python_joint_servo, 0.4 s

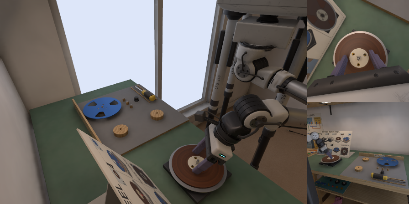R joints -71 84 79 119 82 75 15, 702 -3 62, 21 -42 -88, -89 -46 0, 65. Torso joints 550. Camera 1074 124 520, -66 -52 -55, -61 79 -1
arm.servo_j([-1.232, 1.474, 1.377, 2.075, 1.437, 1.316, 0.260])
arm.gripper.move(0.065)
torso.move(0.550)

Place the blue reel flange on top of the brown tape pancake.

arm.servo_j([-1.100, 1.566, 1.348, 2.075, 1.412, 1.331, 0.028])
arm.gripper.move(0.080)
